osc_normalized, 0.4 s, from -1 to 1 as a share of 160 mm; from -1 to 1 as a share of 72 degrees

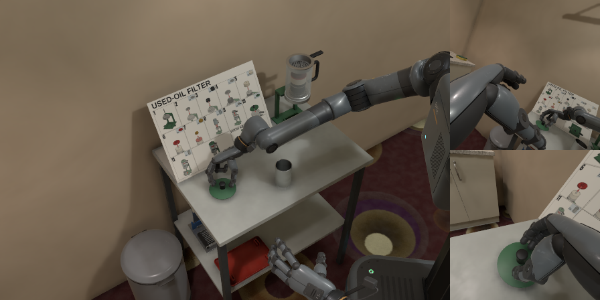R 721 -89 765, 2 50 -87, 100 -2 1, 44, tips 16 16 124, 26 76 124, 6 77 125, -13 40 67. L 455 295 991, 23 -92 -31, -92 -10 -38, 96, tips 17 13 122, 29 -106 123, 6 -107 125, -18 -107 121. Base. Camera 478 924 1978, 15 -69 -71, -99 -16 -6

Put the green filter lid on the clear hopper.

[0.000, 0.000, 0.000, 0.000, 0.000, 0.000, 0.38, 0.000, 0.040, 0.000, -0.001, -0.034, 0.000, 0.000, -0.047, 0.001, 0.000, 0.000, 0.000, 0.000, 0.000, 0.000, 0.000, 0.000, 0.000, -1.00, 0.000, 0.000, 0.000, 0.000, 0.000, 0.000, 0.000, 0.000, 0.000, 0.000, 0.000, 0.000, 0.000, 0.000, 0.000]
